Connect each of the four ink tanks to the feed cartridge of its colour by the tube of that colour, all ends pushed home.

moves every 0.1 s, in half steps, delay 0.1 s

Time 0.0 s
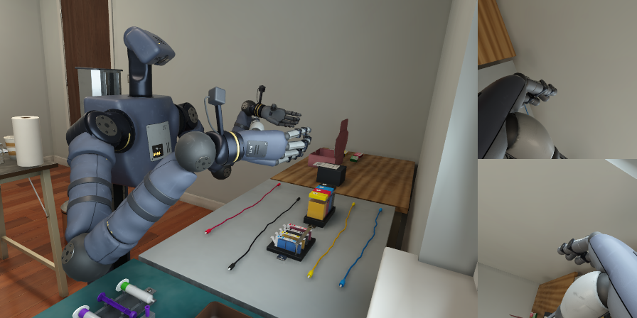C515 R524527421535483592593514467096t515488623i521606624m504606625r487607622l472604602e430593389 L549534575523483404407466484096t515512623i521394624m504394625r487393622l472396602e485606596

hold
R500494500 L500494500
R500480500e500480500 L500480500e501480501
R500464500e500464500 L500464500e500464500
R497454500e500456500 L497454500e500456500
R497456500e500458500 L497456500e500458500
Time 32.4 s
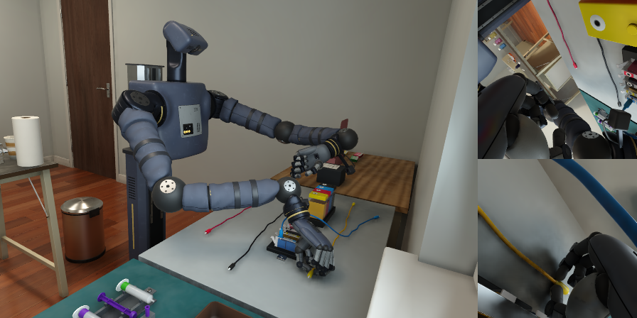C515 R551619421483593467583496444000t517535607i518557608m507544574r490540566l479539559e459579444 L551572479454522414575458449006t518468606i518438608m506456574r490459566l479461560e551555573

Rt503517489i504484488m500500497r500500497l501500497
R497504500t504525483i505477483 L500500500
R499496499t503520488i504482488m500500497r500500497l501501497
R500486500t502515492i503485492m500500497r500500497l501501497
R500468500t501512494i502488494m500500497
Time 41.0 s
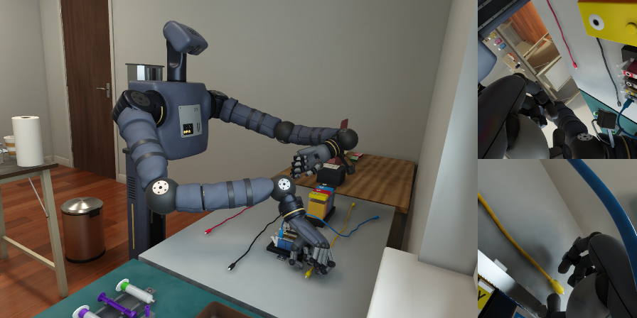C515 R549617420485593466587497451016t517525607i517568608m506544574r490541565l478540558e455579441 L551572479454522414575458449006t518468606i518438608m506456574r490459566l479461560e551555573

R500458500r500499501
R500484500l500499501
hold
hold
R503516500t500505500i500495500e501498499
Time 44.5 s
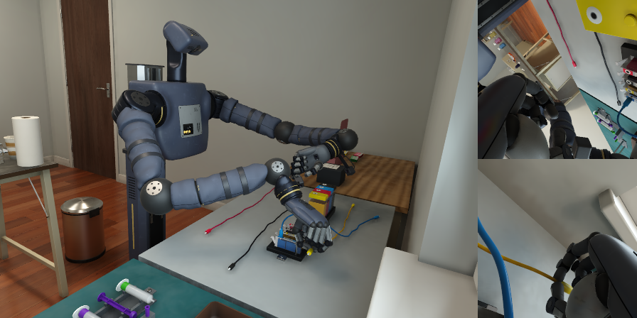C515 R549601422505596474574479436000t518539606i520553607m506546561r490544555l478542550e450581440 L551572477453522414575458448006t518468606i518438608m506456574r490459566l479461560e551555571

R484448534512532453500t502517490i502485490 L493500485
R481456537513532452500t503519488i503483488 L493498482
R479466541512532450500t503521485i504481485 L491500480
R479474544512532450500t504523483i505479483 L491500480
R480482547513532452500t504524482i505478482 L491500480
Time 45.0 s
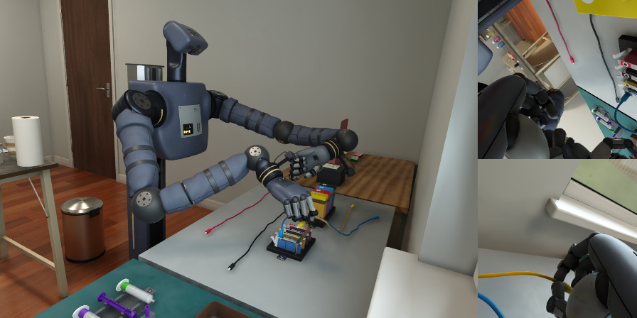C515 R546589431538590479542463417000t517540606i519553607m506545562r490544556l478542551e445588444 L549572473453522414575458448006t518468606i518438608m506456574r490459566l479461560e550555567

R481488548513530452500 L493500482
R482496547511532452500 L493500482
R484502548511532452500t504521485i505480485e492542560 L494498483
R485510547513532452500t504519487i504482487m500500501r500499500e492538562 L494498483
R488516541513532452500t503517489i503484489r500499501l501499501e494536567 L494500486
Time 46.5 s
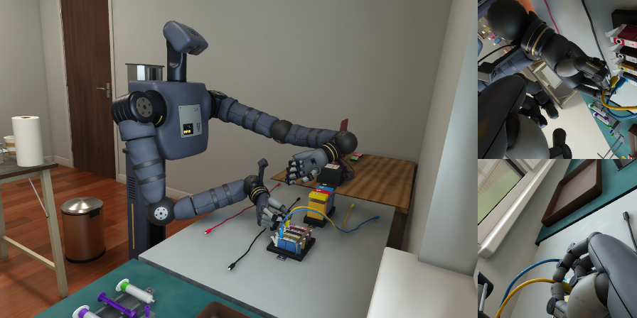C515 R541598453581518444442506419000t517539607i520553608m506544568r490541561l479540554e443610485 L545572462453522414575458448006t518468606i518438608m506456574r490459566l479461560e546552557

hold
hold
hold
hold
R501502499503500500500
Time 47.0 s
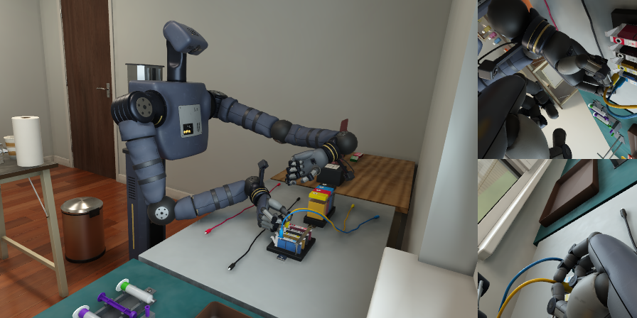C515 R542599453580518443441507419000t516539607i519553608m506543568r490541561l479540555e444610486 L545572462454522414575458449006t518468606i518438608m506456574r490459566l479461560e546552557

R503506500507500501500t502507496i501493496r500500499
R501510501
R499512501t502508495m500501499l500501499
R497512500t503509495i502492495m500501498r500501499
R499510499
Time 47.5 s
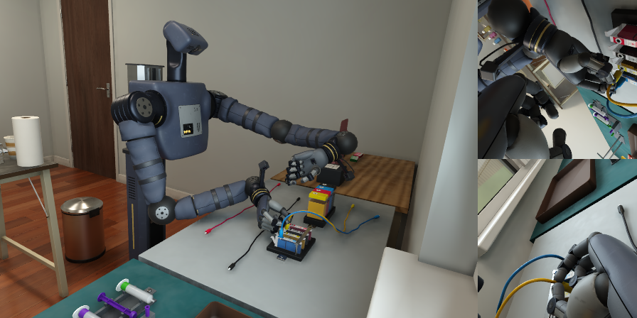C515 R542601453580520444441509419000t516539607i519553608m506544568r490541560l479540554e444610486 L545572462454522414575458449006t518468606i518438608m506456574r490459566l479461560e546552557

R499506499t503510494i502491494r500501498l500500499
Rt502509495i500492495m500500499
Rt501505497i500495498r499500500
Ri501496498m500499502r500499502l500500502
Rm500499503r500499503
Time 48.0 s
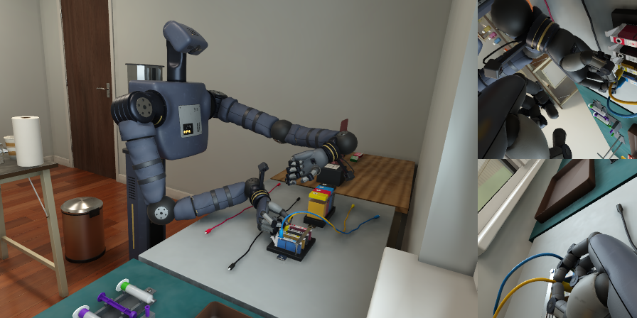C515 R542602453580520444441509419000t517539607i520553608m507544566r490542558l478541553e443610486 L545572462454522414575458449006t518468606i518438608m506456574r490459566l479461560e546552557

Rm500500503l501499502
Rt501507497i500495497m500500502
R496504501i501494497
R493504502499500499500t502508496
R490506502497500497500i501493496
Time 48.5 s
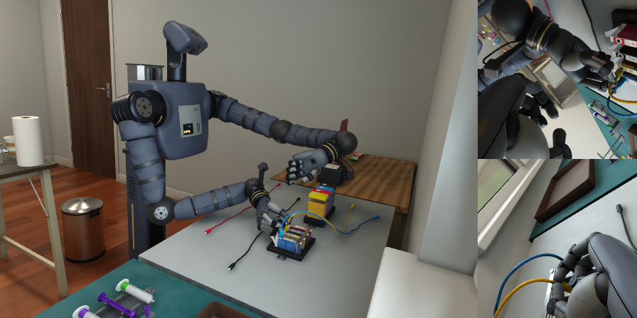C515 R541602453580520444442509419000t517539607i520553608m507544569r490541561l479540556e443610486 L545572462454522414575458449006t518468606i518438608m506456574r490459566l479461560e546552557

R490510502497500497500t502509495i501492495
R493516502
R497524500t502510494m500500499
R499530499503500503500
R497536500504500507500t499512493i498491494
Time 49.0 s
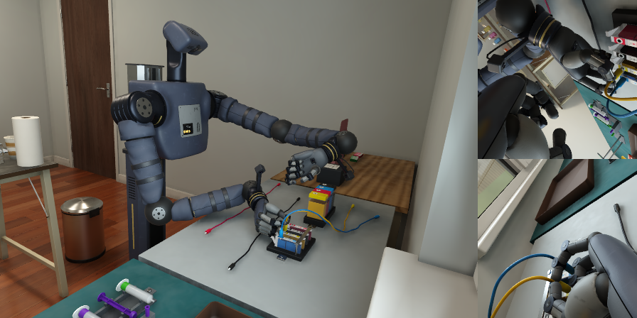C515 R540603453581517444442509419000t520538607i523553608m507544569r490541561l479540556e441611486 L545572462454522414575458449006t518468606i518438608m506456574r490459566l479461560e546552557

R497542500506500508500
R497548500507500510500t497513493i499488492r500500499l500501499
R499544501
R500540500t499514492i502486490m500500499 L506504497
R501528501503498503500
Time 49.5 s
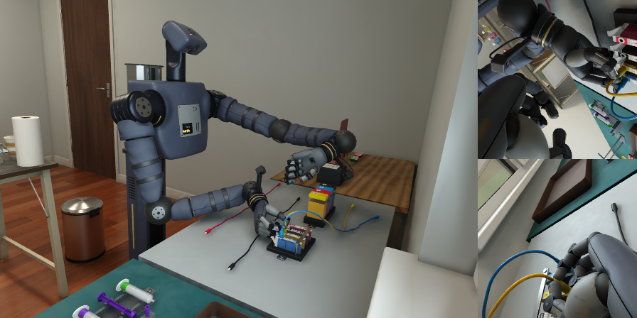C515 R540604453580520444441508419000t521539607i519555610m507544569r490541561l479540555e441611487 L544572463454522414575458449006t518468606i518438608m506456574r490459566l479461560e546552557

R500516503501498499500t499515491i503485489r500500499e493502493
R501506501500498497500
R500496503499498496500t499516490i503484488m500500499l500500499
R500496503
Rt501517489i504483487
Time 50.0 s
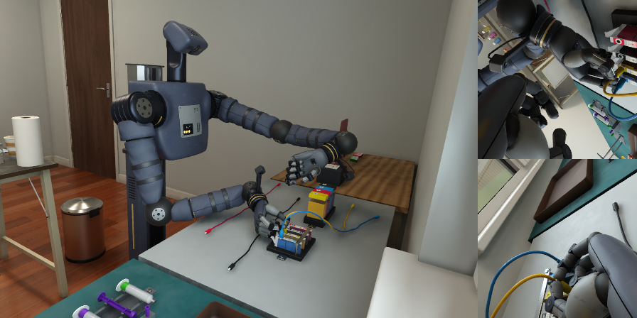C515 R540604453581518444442509419000t519540606i519555609m507544567r490541560l478541554e441611486 L545573462454522414575458448006t518468606i518438608m506456574r490459566l479461560e546552557

R499498501500500500500i504482487m500501499r500501499
Ri504482486m500501498r500501498l500501499
L499500499
Rt501511492i503487490m500500501r500499501l501500501
R497498500t500500498i501498496m500501504r499500503l500499502
Rt499493500i499506498m500499507r500500505l500499503
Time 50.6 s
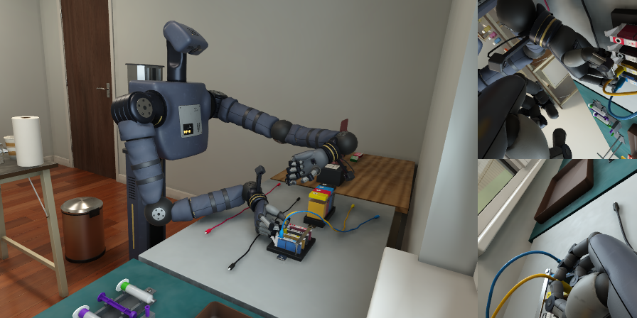C515 R540604453581518444442509419000t519540606i519555609m507544566r490542559l479541554e441611486 L545572462454522414575458449006t518468606i518438608m506456574r490459566l479461560e546552557

Rt499492501i499508499m500500504r500499503
Rt499492501i499508499m500500502r500500502l500500502
Rt499497500m499500502r500500502l500500502
Ri500501500m499499503r500500502
R499500501t500501500i500499500m500500502
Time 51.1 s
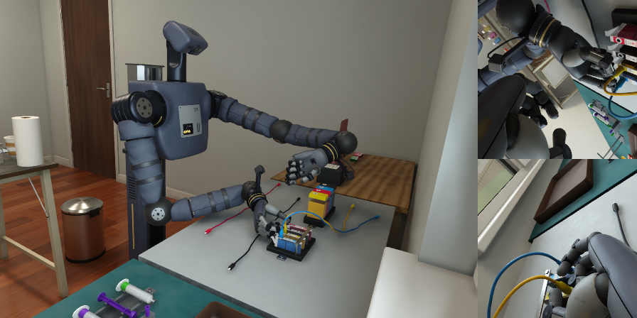C515 R540603453581518444442509419008t517531606i518564607m506544572r490541564l478540557e441611486 L545572462454522414575458449006t518468606i518438608m506456574r490459566l479461560e546552557

R486494512499498501500m500500501r500499501l501500501
R472488517497494509500r500499501
R469478512493486524500i500499500r500499501
R473472502491476538500l500499501
R474470492488470547500e462496444 L501500501
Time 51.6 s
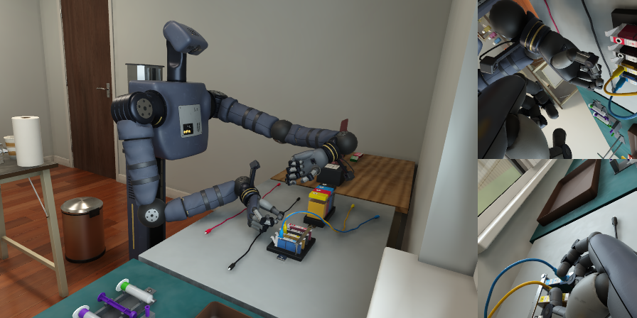C515 R534599456583529452450496413006t517532606i518563607m506544574r490540566l479540559e434612482 L545572462453522414575458449006t518468606i518438608m506456574r490459566l479461560e546552557

R470472482488468550500e462490433 L501500501
R467474474487468551500e461484428
R464478468487468551500e461478426
R461484462487468551500e461472423
R460488458487468551500e461464420 L499500499
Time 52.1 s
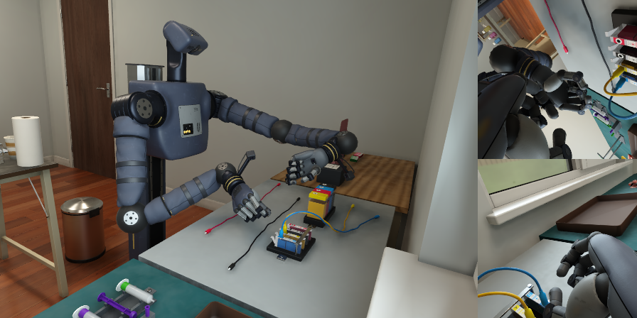C515 R526595451575558468482472406006t517532606i518563607m506544574r490540566l478539559e426609467 L545572462454522414575458449006t518468606i518438608m506456574r490459566l479461560e546552557

R460490455487468551500e459456419
R460494455488468550500e461448420
R461498454488468550500
R464502454488468553500
R465504455488468553500
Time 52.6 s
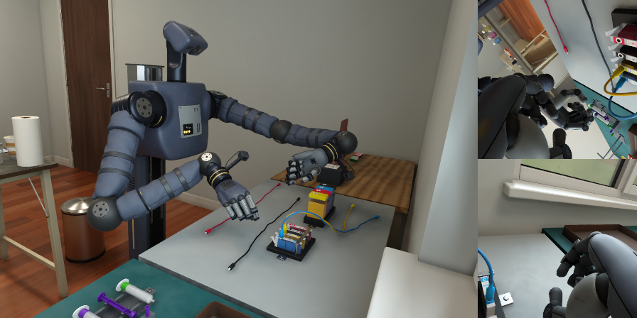C515 R513594437545587479531462413006t517532606i518563607m506544574r490540566l478539559e414593442 L545572462454522414575458449006t518468606i518438608m506456574r490459566l479461560e546552557

R468508458487468551500
R473512462488468550500
R477516466488468550500
R480518472488468550500
R486520478489470548500
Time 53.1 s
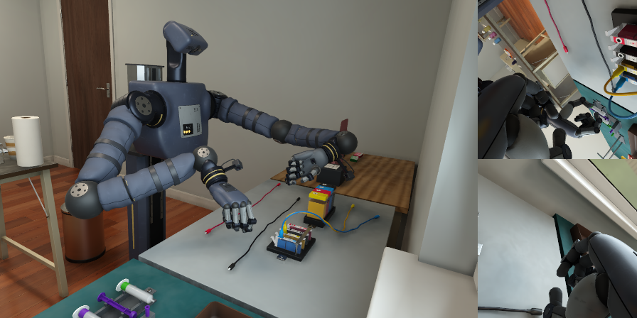C515 R505598428511596476567475430006t517532606i518563607m506544574r490540566l478539559e409581432 L545572462454522414575458449006t518468606i518438608m506456574r490459566l479461560e546552557

R491518486489474543500
R496516493491478536500
R500514497493484527500
R500510500496488518500
R500504500
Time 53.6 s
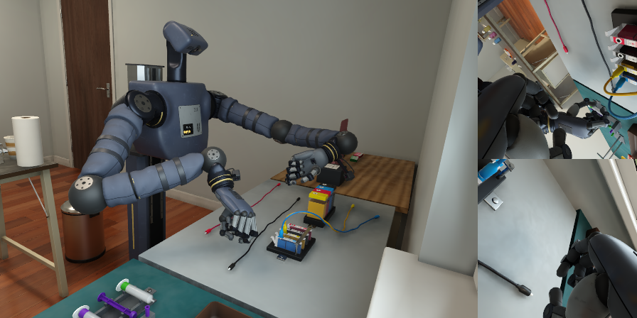C515 R503602425485593468585495447006t517532606i518563607m506544574r490540566l478539559e414576428 L545572462454522414575458449006t518468606i518438608m506456574r490459566l479461560e546552557

hold
R500500500500500500500
hold
R501502501
R501514501
R499530501e490502502
R499546501501500499500
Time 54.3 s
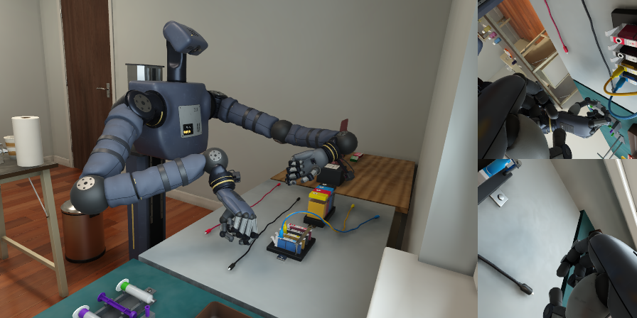C515 R503604425483593467586497448006t517532606i518563607m506544574r490540566l478539559e415576428 L545572462454522414575458449006t518468606i518438608m506456574r490459566l479461560e546552557

R500554500503498497500
R501554501
R501546501
R500536503
R499524501
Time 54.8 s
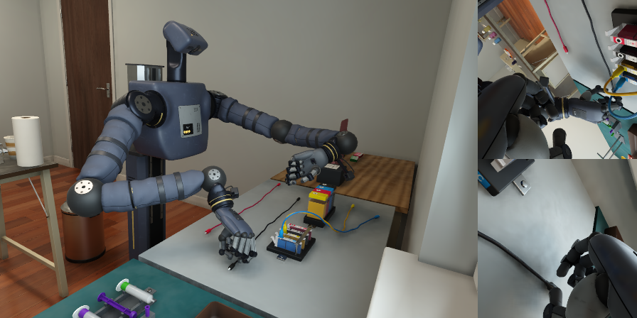C515 R503617425485593468586497449006t517532606i518563607m506544574r490540566l478539559e412579430 L545572462454522414575458449006t518468606i518438608m506456574r490459566l479461560e546552557

R500512500
hold
hold
Ri500499501
Rt501503501i500497501 L501500501
Rt501504501i501496501
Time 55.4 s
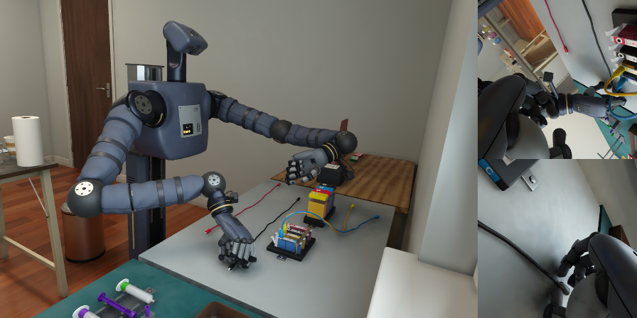C515 R503620425485593468586496449006t517532606i518562607m506544574r490540566l478539559e411580431 L545572462454522414575458449006t518468606i518438608m506456574r490459566l479461560e546552557

Ri501495500
R499506501t500502500i500495500
Ri500495500 L500502497
Rt500501501i500496501
Rt500497501i500496501 L499500499
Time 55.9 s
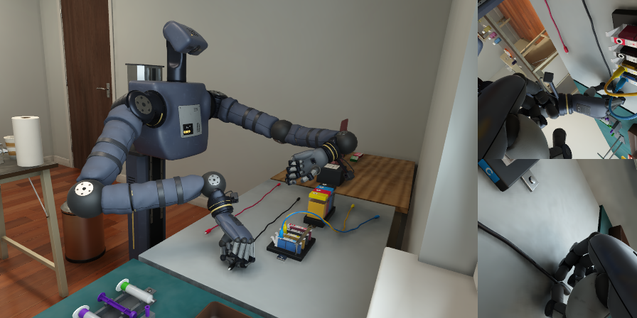C515 R503620425485593468586496449000t517536606i519555607m506544574r490540566l478539559e411580431 L545572462454522414575458449006t518468606i518438608m506456574r490459566l479461560e546552557

Rt501502498i501497498
R497506500t502514492i503488492m500500498r500501498l501500498
Rt504523485i505481485m500500497r500500497
Rt504523484i505480485m500500497r500500497l501500497
R499496501m500500497r500500497
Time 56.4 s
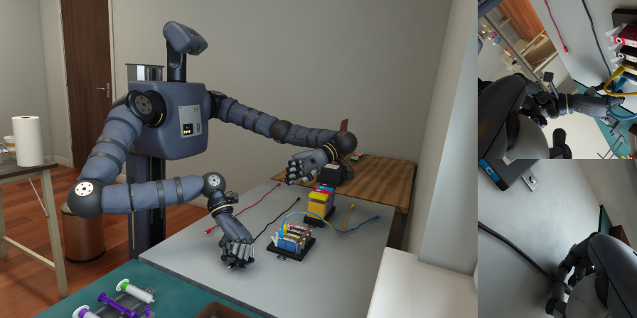C515 R503620425485593468586496449000t517539604i519553606m506544571r490540564l479539558e411580431 L545572462454522414575458449006t518468606i518438608m506456574r490459566l479461560e546552557

R499488501t504522485i505480485m500500497r500500497l501500498
R500468500t504521486i505480486m500500497r500500497l500500498
R500456500t503518489i504483489m500500497r500500497l500500498
R500468500t503514492i503486492m500500497l500500498
Rt502511494i502489494m500500497r500501497l500501498
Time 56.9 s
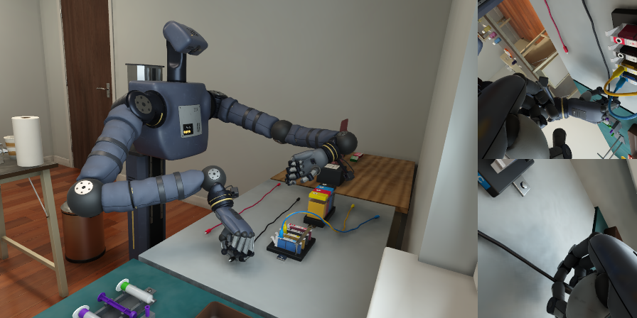C515 R503614425485593468586496449000t517539605i519552607m506544567r490540560l479539554e412579430 L545572462454522414575458449006t518468606i518438608m506456574r490459566l479461560e546552557

Rm500500497l500501498
Rt502512493
R500496500m500501498r499501499l500501499 L501500501
R500484503503506491500
R500468503505514480500
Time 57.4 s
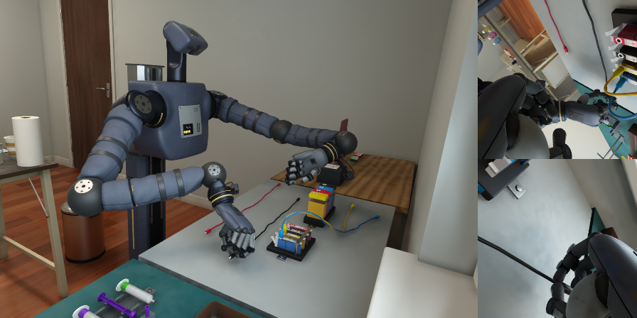C515 R503613425485593468586497449000t517538606i520552607m506544563r490541557l479541552e412578430 L545572462454522414575458448006t518468606i518438608m506456574r490459566l479461560e546552557

R499454504508520469500r500502499l500501499
R503444508509526459500
R509444517511530455500e489510509
R516448524511532452500e500520514
R522456529512532450500e509536525 L500500500
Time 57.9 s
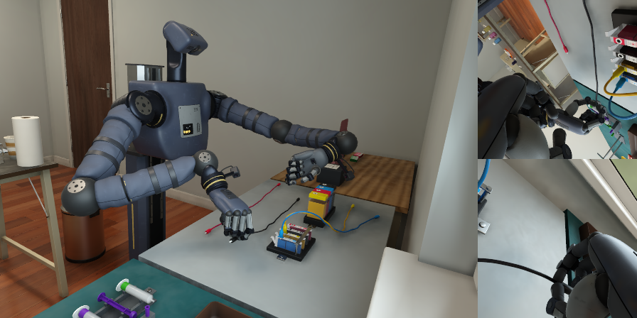C515 R504601428509597476570477432000t517538606i520552607m506545562r490543556l478542550e408579431 L545572462454522414575458448006t518468606i518438608m506456574r490459566l479461560e546552557

R523464534512530450500t502514492i502487492e519548535
R527472538511530452500e529556542
R533480540511532452500e539560552
R536486543513532452500
R539492546513530452500
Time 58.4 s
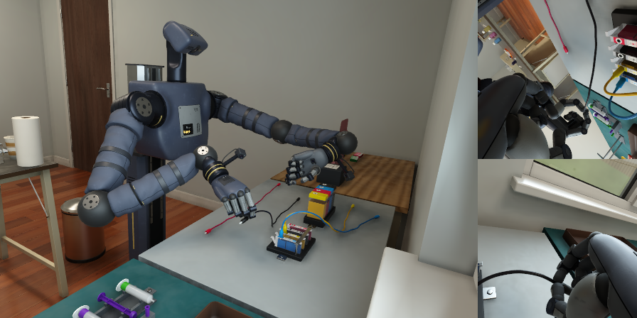C515 R513591437545587479532462413000t517538606i519552608m506545562r490543556l478542550e414592440 L545572462454522414575458448006t518468606i518438608m506456574r490459566l479461560e546552557

R542498546511532452500t502513493i502489493
R545504546511532452500
R547510546511532452500e549542578
R550514543511532452500e548532577
R550518540512530450500e549526578
